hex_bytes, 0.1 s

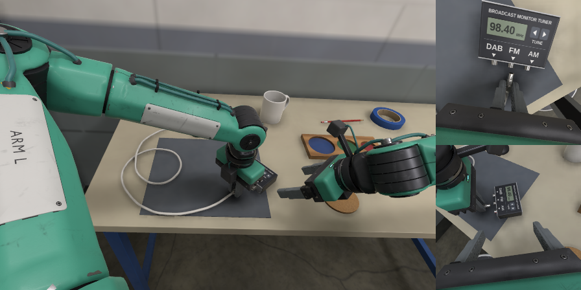R 208 434 353, -44 77 46, 72 0 69, 92. L 76 508 378, 3 100 3, 68 0 -73, 11. Camera 528, 4 68 73, 100 -6 0

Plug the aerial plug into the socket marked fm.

7FD80583C8008008003338187F08017F281A801FF6
